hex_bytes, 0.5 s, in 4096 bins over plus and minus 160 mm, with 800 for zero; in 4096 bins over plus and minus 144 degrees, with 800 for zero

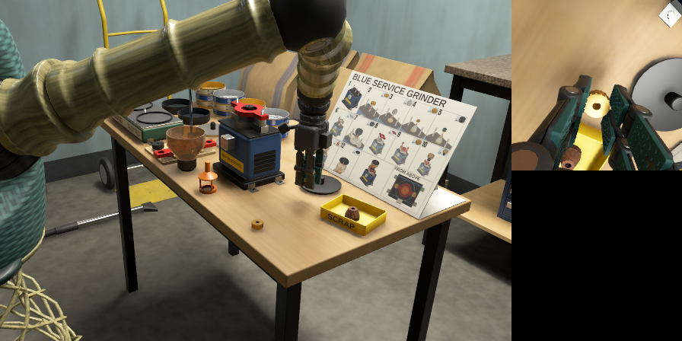R 145 539 1145, 0 100 0, 56 0 83, 23. Base. Camera 611, 1 41 91, 100 -2 0

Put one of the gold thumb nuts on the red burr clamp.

AA08CF18F7FF7FF63FD25800800800
